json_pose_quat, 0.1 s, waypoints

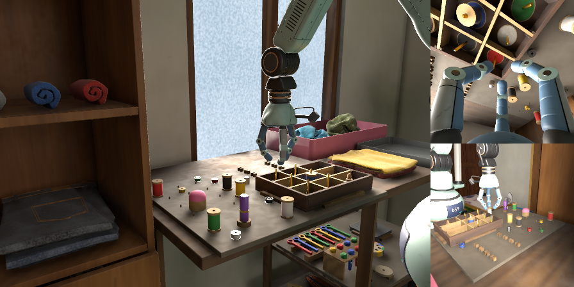R 396 -100 116, 0 -1 -100, 36 93 -1, 33, tips 0 -25 147, 22 12 147, -21 12 147. Base. Camera 1 731 366, 57 -79 -23, -81 -59 -2
{"arm": {"position": [0.396, -0.100, 0.116], "rotation": [0.001, 0.182, 0.983, -0.006], "gripper": 0.033, "thumb": [0.000, -0.025, 0.147], "index": [0.022, 0.012, 0.147], "middle": [-0.021, 0.012, 0.147]}, "base": [0.000, 0.000, 0.000]}

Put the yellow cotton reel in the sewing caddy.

{"arm": {"position": [0.447, -0.043, 0.104], "rotation": [0.004, 0.182, 0.983, -0.008], "thumb": [0.000, -0.024, 0.147], "index": [0.021, 0.012, 0.146], "middle": [-0.021, 0.013, 0.147]}}
